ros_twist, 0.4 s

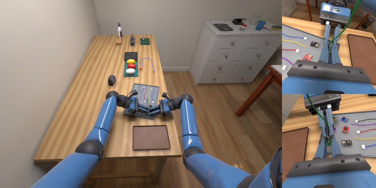R 597 -168 23, 15 84 -51, 98 -18 0, 21. L 606 -140 39, -15 -83 -53, -98 18 0, 11. Camera 109 -15 707, 69 -13 -72, -18 -98 0

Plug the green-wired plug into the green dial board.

right_twist: {linear: {x: 0.000, y: 0.000, z: 0.000}, angular: {x: 0.00, y: 0.00, z: 0.00}}
right_gripper: {position: 0.000}
left_twist: {linear: {x: -0.002, y: 0.000, z: -0.030}, angular: {x: 0.00, y: 0.00, z: 0.00}}
left_gripper: {position: 0.007}
